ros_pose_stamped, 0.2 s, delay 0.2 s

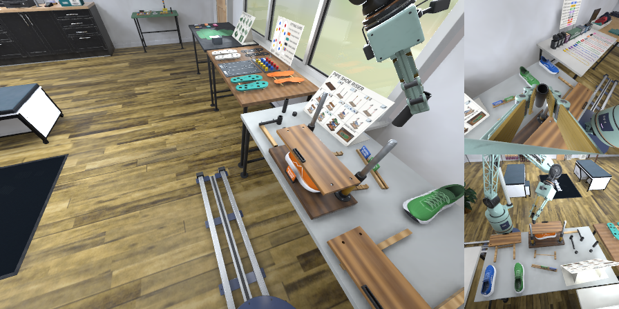R 689 110 479, 8 -69 -72, -99 -11 -1, 27. Base. Head 37 48. Camera 43 257 731, 53 41 -74, 61 -80 0
pose: {position: {x: 0.6889, y: 0.1099, z: 0.4788}, orientation: {x: 0.688, y: -0.620, z: 0.281, w: 0.249}}
gripper: {position: 0.0275}
base: {forward: 0.0000, left: 0.0000, turn_left: 0.000}
head: {pan: 0.651, tilt: 0.836}

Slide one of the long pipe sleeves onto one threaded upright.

pose: {position: {x: 0.6713, y: 0.0746, z: 0.4733}, orientation: {x: 0.628, y: -0.678, z: 0.259, w: 0.281}}
gripper: {position: 0.0000}
head: {pan: 0.649, tilt: 0.837}
